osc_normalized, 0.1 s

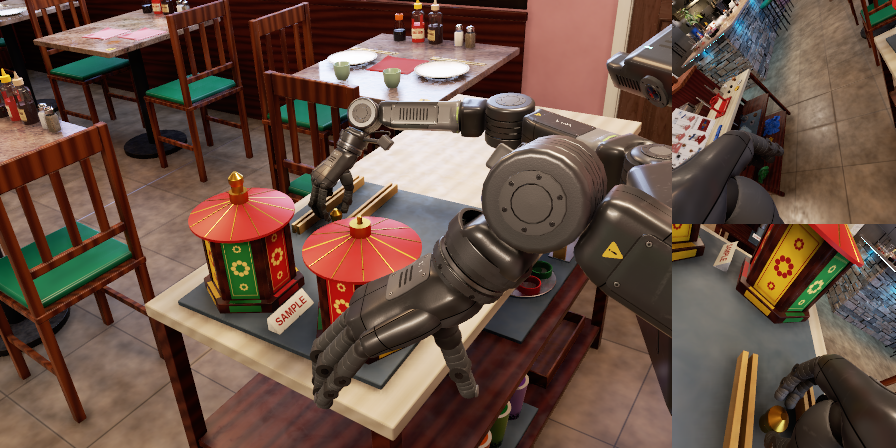R 637 -435 44, 0 0 -100, 74 67 0, 32, tips 15 25 124, 24 72 125, 6 71 125, -10 40 65, -21 39 59. L 411 379 345, 0 0 -100, -100 0 0, 96, tips 15 12 123, 21 -106 124, 4 -106 125, -13 -107 122, -28 -104 102. Base. Camera 360 788 748, 19 -84 -51, -98 -18 -8

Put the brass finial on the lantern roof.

[0.000, 0.000, 0.000, 0.000, 0.000, 0.000, 0.36, 0.000, 0.000, 0.000, 0.000, 0.000, 0.000, 0.000, 0.000, 0.000, 0.000, 0.000, 0.000, 0.000, 0.000, 0.006, 0.000, 0.000, 0.000, 0.000, 0.000, 0.000, -1.00, 0.000, 0.000, 0.000, 0.000, 0.000, 0.000, 0.000, 0.000, 0.000, 0.000, 0.000, 0.000, 0.000, 0.000, 0.000, 0.000, 0.000, 0.000]
